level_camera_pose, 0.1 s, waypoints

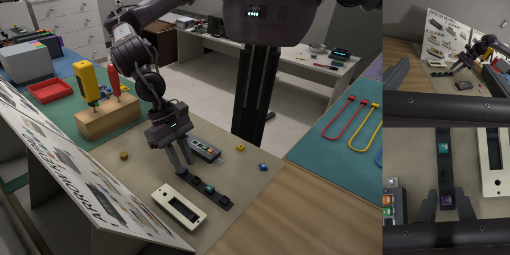R -16 461 461, 37 86 -34, -68 0 -74, 28. L 424 229 388, -98 7 -20, -21 -39 90, 110. Camera 501, 0 60 80, 100 0 0
R496615365537586466432500426028 L606557347402507480479461590110

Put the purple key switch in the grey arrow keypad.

R496617366537586466432500427028
